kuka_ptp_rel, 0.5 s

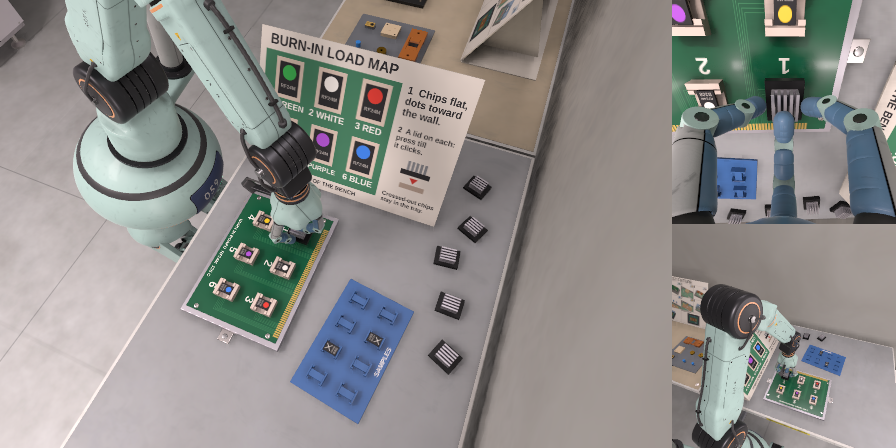R joints 18 13 126 9 33 -81, 342 -108 50, 0 4 -100, 57 82 3, 27, tips 0 -28 146, 23 14 147, 8 -4 131. Torso joints 253. Camera 548 -448 790, -18 44 -88, 95 31 -4

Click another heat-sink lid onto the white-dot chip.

GRIP(35.5)
SET_thumb({thumb_x 0.0, thumb_y -5.1, thumb_z -0.1})
SET_index({index_x 5.2, index_y 2.4, index_z 0.6})
